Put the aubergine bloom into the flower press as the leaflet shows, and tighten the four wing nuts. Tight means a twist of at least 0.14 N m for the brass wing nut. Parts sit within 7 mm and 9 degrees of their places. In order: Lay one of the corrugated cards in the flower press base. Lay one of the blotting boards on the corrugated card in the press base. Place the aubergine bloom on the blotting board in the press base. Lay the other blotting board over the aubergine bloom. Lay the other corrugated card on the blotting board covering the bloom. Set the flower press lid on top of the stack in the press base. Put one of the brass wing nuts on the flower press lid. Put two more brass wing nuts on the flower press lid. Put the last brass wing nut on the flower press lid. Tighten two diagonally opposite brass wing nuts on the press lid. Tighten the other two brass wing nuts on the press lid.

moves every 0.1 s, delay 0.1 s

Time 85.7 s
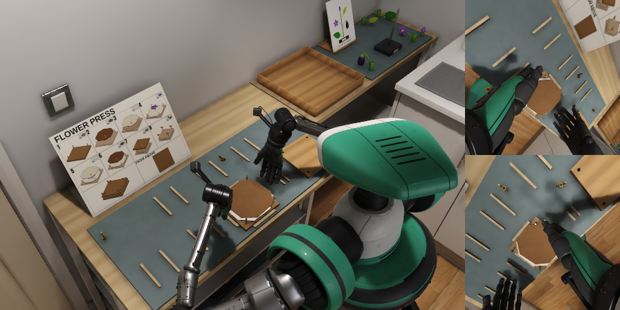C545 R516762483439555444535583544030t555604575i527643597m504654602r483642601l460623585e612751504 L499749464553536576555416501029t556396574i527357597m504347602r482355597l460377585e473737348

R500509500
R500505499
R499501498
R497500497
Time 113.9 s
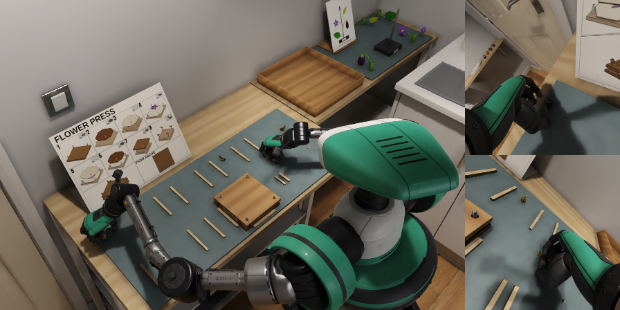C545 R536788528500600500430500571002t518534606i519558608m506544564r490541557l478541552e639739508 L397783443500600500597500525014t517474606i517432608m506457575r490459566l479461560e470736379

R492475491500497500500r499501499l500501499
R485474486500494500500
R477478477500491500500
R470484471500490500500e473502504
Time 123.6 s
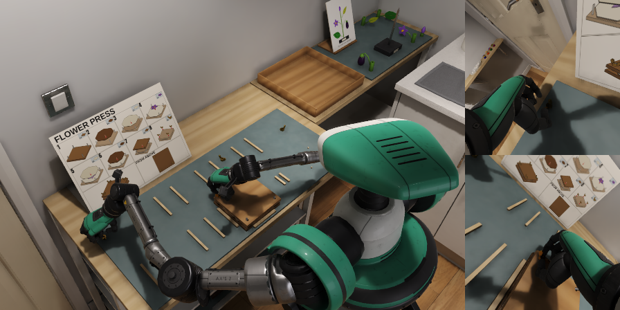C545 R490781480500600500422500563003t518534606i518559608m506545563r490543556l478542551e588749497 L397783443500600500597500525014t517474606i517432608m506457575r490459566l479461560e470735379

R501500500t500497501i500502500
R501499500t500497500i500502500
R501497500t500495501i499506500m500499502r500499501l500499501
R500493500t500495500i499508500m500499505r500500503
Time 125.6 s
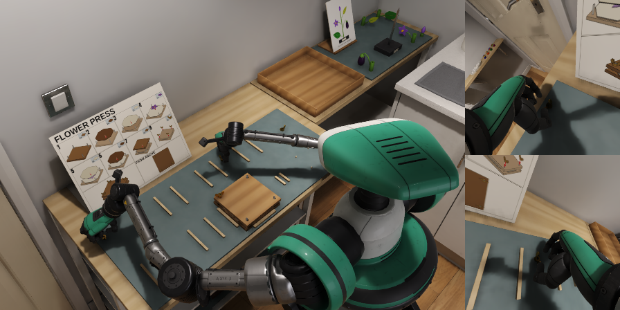C545 R492783530501600499472501596014t518527607i517568607m506544574r490540566l479539560e584743499 L397783443500600500597500525014t517474606i517432608m506457575r490459566l479461560e470736379

hold
R500499500500500501500
R501500500
hold
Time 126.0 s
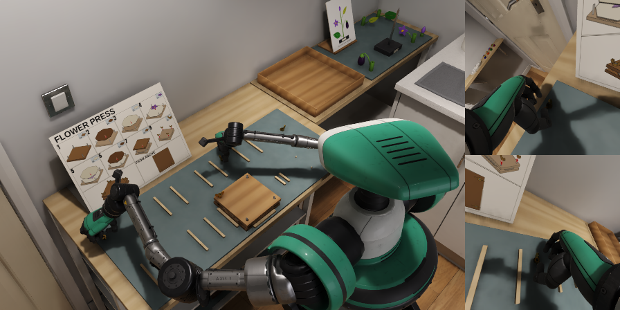C545 R492784530500600500472500596014t518527607i517568607m506544574r490540566l479539560e585743499 L397783443500600500597500525014t517474606i517432608m506457575r490459566l479461560e470736379

hold
hold
R500499500500502500500
R500500500500505500500 L500500500
R500500500500509500500 L500501500500501500500
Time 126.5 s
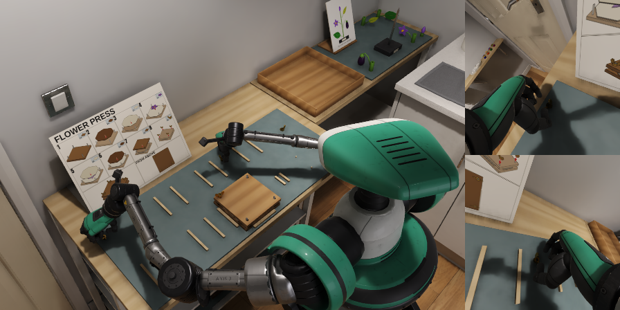C545 R492784530500600500475500597014t518527607i517568607m506544574r490540566l479539560e584743499 L397783443500600500597500525014t517474606i517432608m506457575r490459566l479461560e470736379

R500501500500512500500 L501501500500502500500
R500502500500516499500e486494493 L501501500499502500500
R500503500500518499500 L501501500500502500500
R500503500500519500500 L500502500500502500500
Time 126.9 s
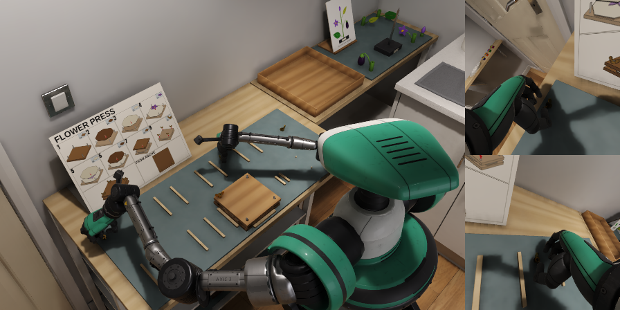C545 R492785530500600500495500600014t518527607i517568607m506544574r490540566l479539560e579741496 L397783444500600500597500522014t517474606i517432608m506457575r490459566l479461560e470736378

R501503500500517500500 L500503500500502500500
R501505500500513500500 L501505500
R501508500500510499500 L501508500500501500500
R500511500 L500511500
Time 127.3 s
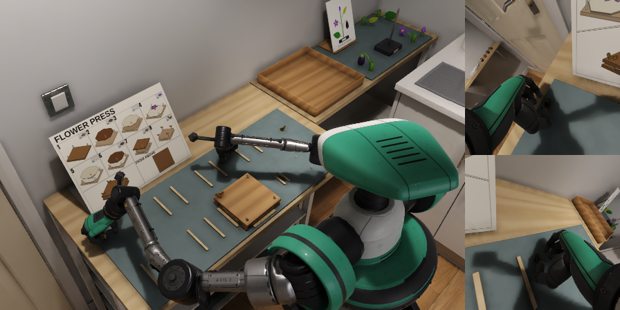C545 R492787530500600500515500599014t518527607i517568607m506544574r490540566l479539560e573740492 L397786443500600500598500521014t517474606i517432608m506457575r490459566l479461560e471737378

R500512500500502500500 L500512500e501501500
R500511500 L501510500
R500508500 L500507500
R500505500 L500505500
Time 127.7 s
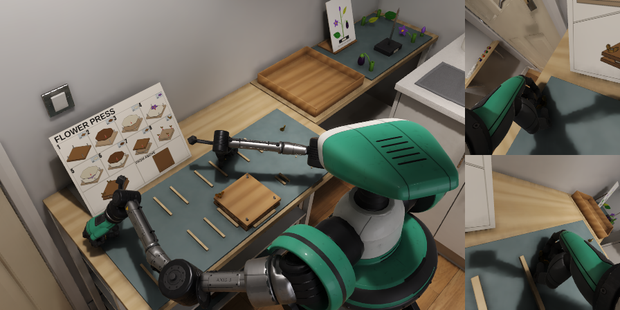C545 R492791530500600500517500599014t518527607i517568607m506544574r490540566l479539560e572741490 L397790444500600500598500520014t517474606i517432607m506457575r490459566l479461560e471737378

L500503499
Ri500500501
hold
Rt499499500
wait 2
L500502500i500500501
R500501499i500500502 L500501500
R500500499 L500500500
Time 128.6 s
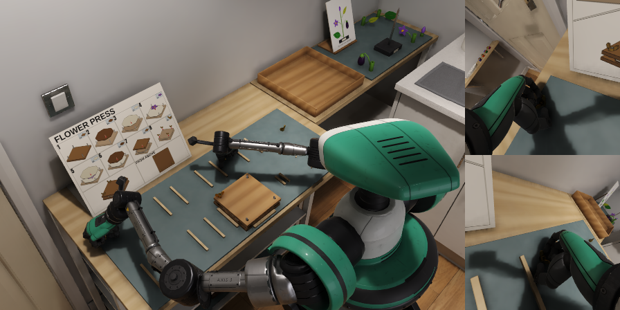C545 R492791531500600500517500599015t517526606i517568607m506544574r490540566l479539560e572741490 L397790444500600500598500520014t517474606i517433607m506457575r490459566l479461560e471737378

R500499500 L500499500i499500501
hold
hold
Rt501503500i500496500 Lt500497500i500503500
Rt501505500i501494499 Lt500495500i500505500
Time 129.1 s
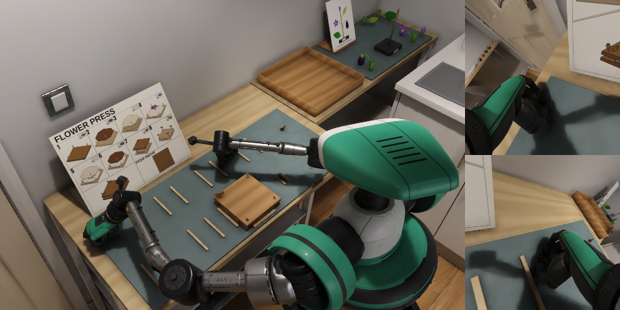C545 R492791530500600500517500599015t517526606i517567608m506544574r490540566l479539560e572741490 L397790444500600500598500520014t517474606i517433608m506457575r490459566l479461560e471737378

Ri501494499 Li501505500
Rt500503500i500494500 Lt500497500i501505500
Ri500495500 L501500500i501505500
Rt500502500i501495500 Lt500498500i500505500
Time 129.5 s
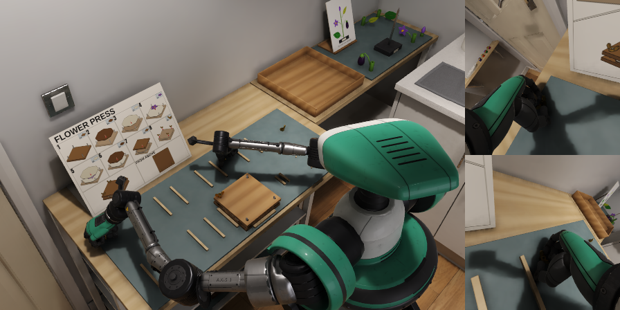C545 R492791530500600500517500599006t517531606i518560608m506544574r490540566l479539560e572741490 L397790443500600500598500520006t517469606i518439608m506457575r490459566l479461560e471737378

Rt500503500i501495500 Lt500498500i500505500
Rt500501500i500499500 Lt500497500i500505500
Rt500502498i500498498m500500499r500500499l500500499 Lt500500499i500501499m500500499l500500499
Rt501503498i501497497m500500497r500500497l501500497 Lt501497498i501503498m500500497r500500497l500500498
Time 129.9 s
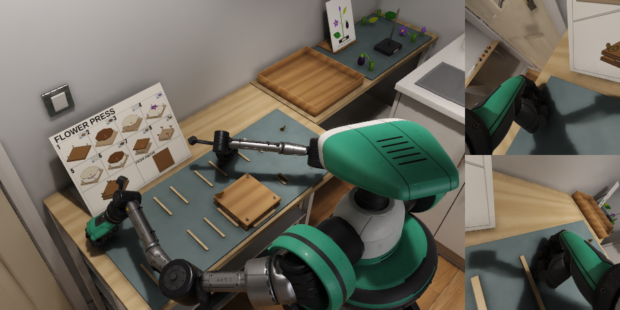C545 R492791530500600500517500599004t517532607i519557609m506544574r490540566l479539560e572741490 L397789444500600500598500520002t517467607i518443609m506457575r490459566l479461560e471737378

Ll501500497
Rt501503499i501495498m500500497r500500497l501501497 Lt501496498i501504498m500500497r500500497
Rt500503499m500500497r500500497 Lm500500497r500500497l501499497
Rm500500497l500500498 Lt500497499m500500497
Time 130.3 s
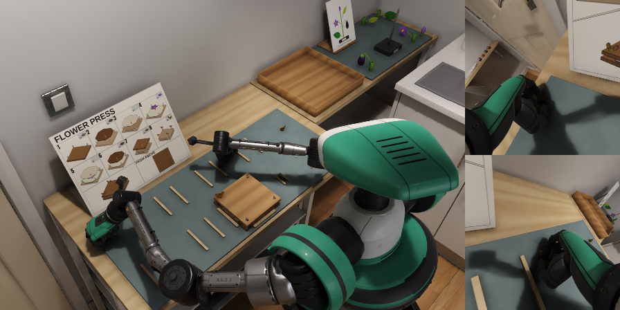C545 R492791530500600500517500599002t518533606i519557608m506544570r490540562l479540556e572741490 L397790444500600500598500520002t518466606i519443608m506456571r490459563l479461557e471737378

Rm500500497r500500497l500500498 Lm500500497r500500497l500500498
Lm500500497r500500497l500500498
R500499500t500505497i501493496m500500497r500501498l500501498 L500499500t500495498i501507497m500500497
R500498500t500508496i501490495 L500498500t501492496i502509495m500500497r499499498l500499498
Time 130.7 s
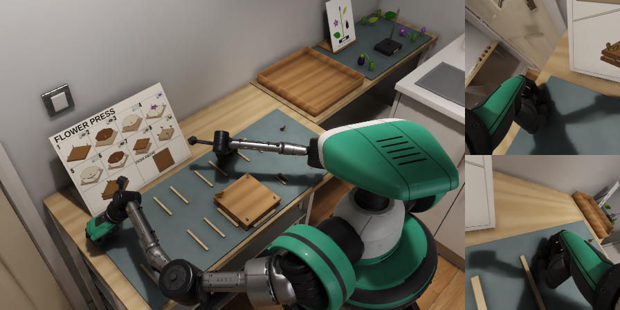C545 R492791530500600500517500599002t518533606i519557608m506544567r490540559l479540554e572741490 L397790444500600500598500520002t518466606i519443608m506456567r491459559l479460554e471737378

R500494500m500501498r500501498l500501498 L500494500t501491496
R501489499t501509496m500501498 L500489500i501510495m500499498r500499498l500499498
R501484499500499500500i502489494r499501498l500501499 L503483500500501501500r500499498
R502479499500497500500 L508479500500503500500m500499499l500499499
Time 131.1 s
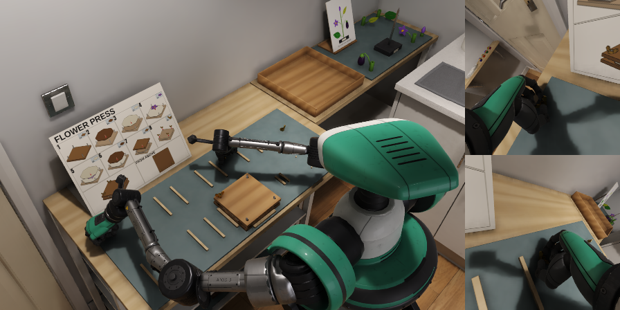C545 R492788530500600500517500599002t518534607i518557608m506545564r490541557l478541552e573740491 L397787444500600500598500520002t518466606i519443608m506456564r490458557l478459552e470736377

R503476497500494500500 L515477501500507500500
R505476495500490500500 L523477502500511500500
R507479494500487500500 L533480503500515500500
R508484493500484500500 L540485503500517499500
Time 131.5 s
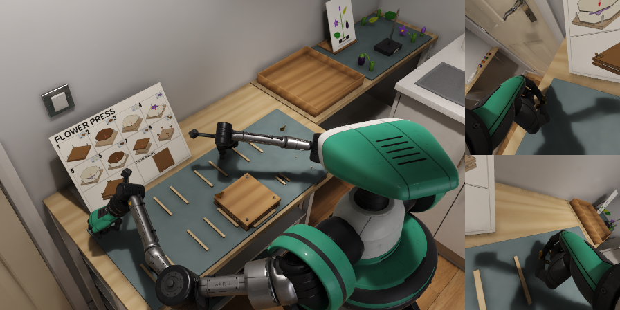C545 R493779529500600500507500600002t518533607i518557608m506545563r490542556l478542551e578740496 L404778444499600500600501509002t518466607i518443608m506455563r490458556l478458551e469735369

R509490492500483500500e523502515 L544490503500519499500e500495471
R509495492500482500500 L546495504500519499500e501495473
R509497491500482500500 L547498504500520499500
R509499491500482500500 L548500504500520499500
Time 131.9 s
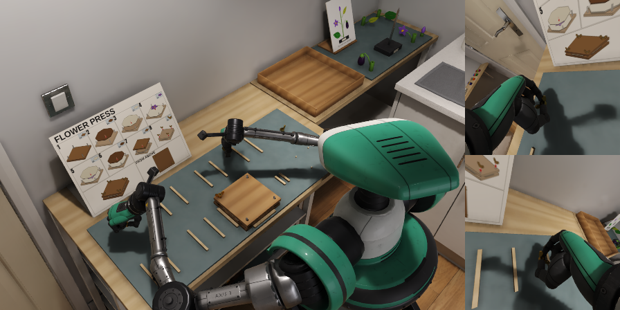C545 R497775526500600500482500598002t518533607i518557608m506545563r490542556l478542551e587741501 L422774446499600500599501483002t518466607i518443608m506455563r490458556l478458551e470734358

R508498491500482500500 L547499504500520499500
R508498491500482500500 L547499504500520499500
R509498491500481500500 L547499505500520499500
R509499491499482500500 L547499505500519499500
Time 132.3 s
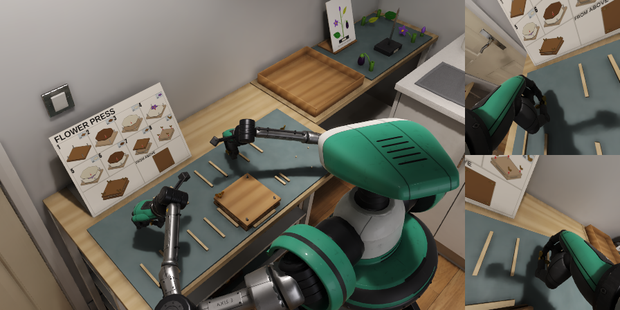C545 R500775522500600501458500591002t518533607i518557608m506545563r490542556l478542551e596743504 L441774448499600500590501456002t518466607i518443608m506455563r490458556l478458551e471733351

R509499492499482500500 L547499505500519499500
R508499491500482500500 L547499504500520499500
R509499491500482500500 L547500504500520499500
R508498491500482501500 L547499504500520499500e500497497
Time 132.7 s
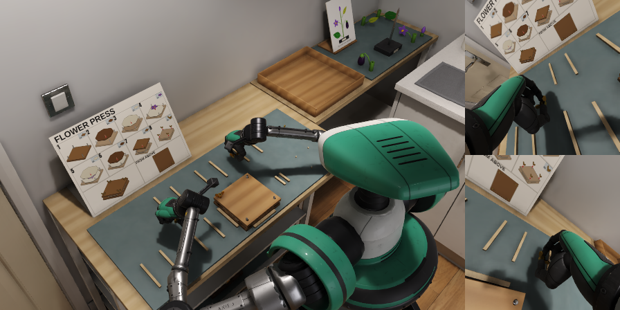C545 R503775518501600500436500577002t518533607i518557608m506545563r490542556l478542551e604744507 L460774450499600500575501434002t518466607i518443608m506455563r490458556l478458551e472733348

R509499492500482501500 L547499504500519499500
R509499491500481500500e519496506 L547499504500520499500
R509499491500481500500 L547499505500520499500
R508499491499482500500 L546499505500519499500
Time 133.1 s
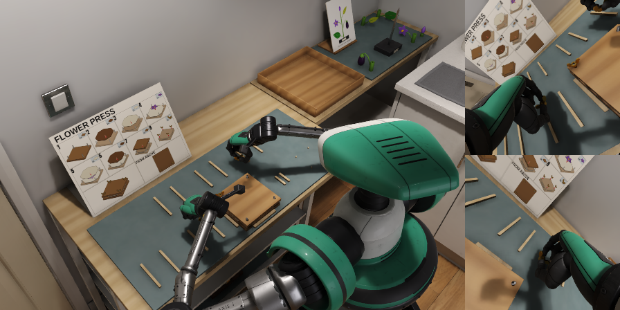C545 R507774515500600500419500558002t518533607i518557608m506545563r490542556l478542551e612743509 L479774451499600500554500416002t518466607i518443608m506455563r490458556l478458551e472733348

R509500490499483500500 L544500504500518499500
R511501488500484500500 L541502504500517500500
R512503487500486500500 L536503503500515500500
R513504486500489500500 L529503502500512499500
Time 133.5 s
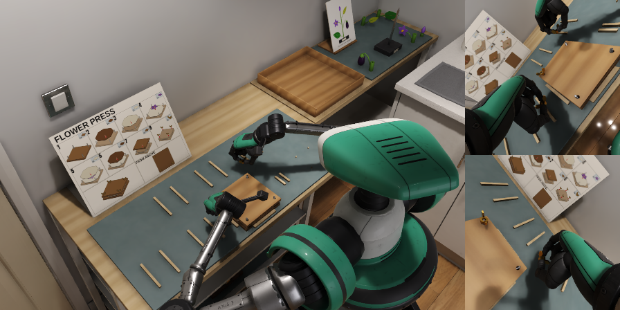C545 R511775510500600500407500537002t518533607i518557608m506545563r490542556l478542551e618743509 L496774453499600500531500405002t518466607i518443608m506455563r490458556l478458551e472736352

R511504489500492500500 L521503502500509499500
R508503491500495500500 L513503501500506500500
R504502495499497500500 L507502501500503500500
R502500498 L502501500
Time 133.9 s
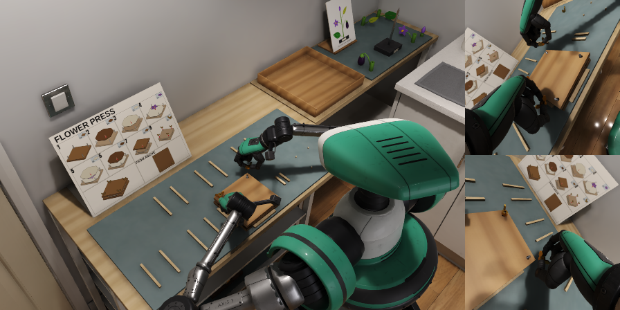C545 R515776506500600500404500528002t518533607i518557608m506545563r490542556l478542551e622743509 L504776454499600500520500402002t518466607i518443608m506455563r490458556l478458551e472738354

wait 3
R500500500
hold
hold
R499501498 L502500501
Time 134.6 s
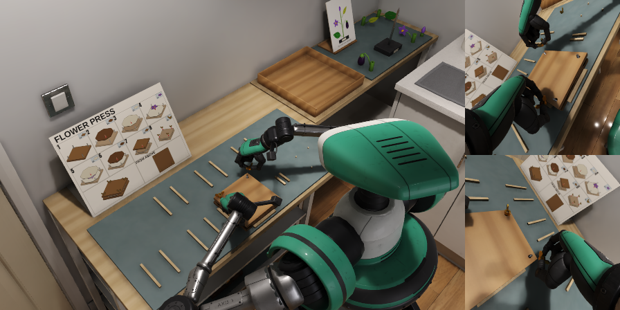C545 R515776506500600499404500527002t518533607i518557608m506545563r490542556l478542551e622743509 L504776454500600500520500402002t518466607i518443608m506455563r490458556l478458551e472738354

R498502495 L505501502
R497504492 L508502503
R496505490 L511503504
R496505491 L510503504
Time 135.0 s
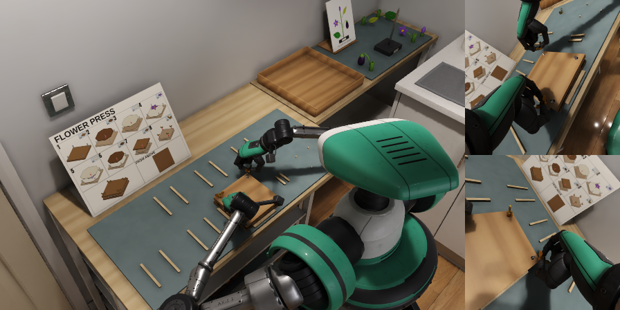C545 R514778503500600499404500527002t518533607i518557608m506545563r490542556l478542551e621744509 L507777455500600500520500402002t518466607i518443608m506455563r490458556l478458551e472740356

R497505493 L507503502
R499504496 L504503501
R500503498 L502503500
R500503500 L500503500
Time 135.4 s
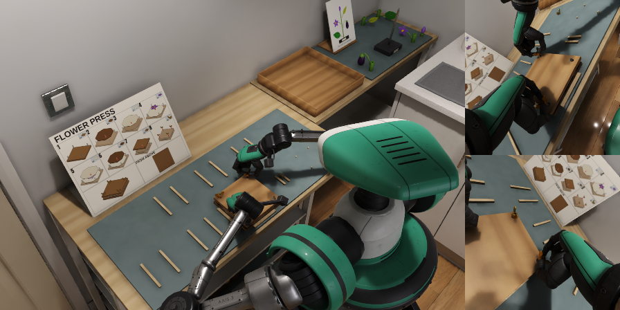C545 R513779501500600500404500527002t518533607i518557608m506545563r490542556l478542551e620745508 L509778456500600499520499402002t518466607i518443608m506455563r490458556l478458551e473741358

R500504500 L500504500
R500504500 L500504500
L500503500
R500501500
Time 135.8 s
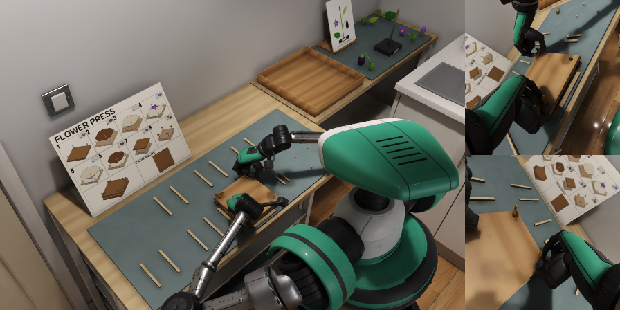C545 R513781501500600500404500527002t518533607i518557608m506545563r490542556l478542551e620746508 L509780456500600500520500402002t518466606i518443608m506455563r490458556l478458551e473742358

hold
hold
Rt499509495i502489493r500501499
hold
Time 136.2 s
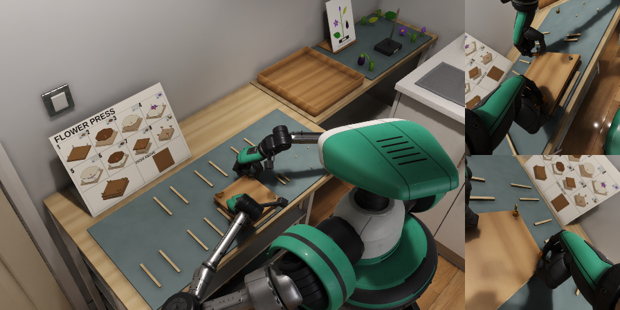C545 R513781501500600500404500527002t518533607i518557609m506545563r490542556l478542551e620746508 L509780456500600499520500402002t518466607i518443608m506455563r490458556l478458551e473742358

hold
R500500500 L500500500
R500501500 L500501500t500491496i502510494m500500499r500499499
R500502500 L500503500
